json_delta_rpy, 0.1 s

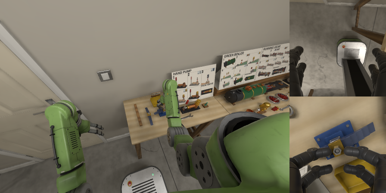R 517 -321 50, 0 0 -100, 42 91 0, 20, tips 18 -18 130, 18 18 131, -18 18 130, -18 -17 130. L 402 221 173, 0 0 -100, 0 -100 0, 126, tips 18 74 147, 18 -74 147, -18 -74 147, -18 74 147. Base. Camera 107 -24 772, 61 -19 -77, -30 -95 0

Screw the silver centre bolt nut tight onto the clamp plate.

{"right": {"position": {"x": -0.7, "y": 4.9, "z": -0.1}, "rotation": {"roll": 0.1, "pitch": 0.5, "yaw": 13.0}, "grip": 0.15}}
